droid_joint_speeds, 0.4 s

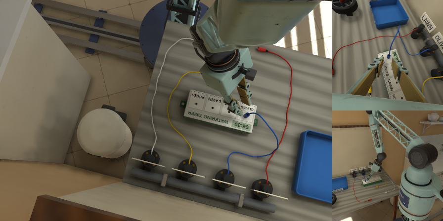R joints 76 60 141 -33 -47 -23, 297 -513 102, 46 -21 -86, -42 -91 0, 34. Torso joints 354. Base. Camera 114 -778 1036, -5 19 -98, 97 25 0

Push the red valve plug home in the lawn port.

[-0.33, -0.24, -0.11, 0.13, 0.90, 0.16, 0.81, 0.000, 0.000, 0.000, 0.000]
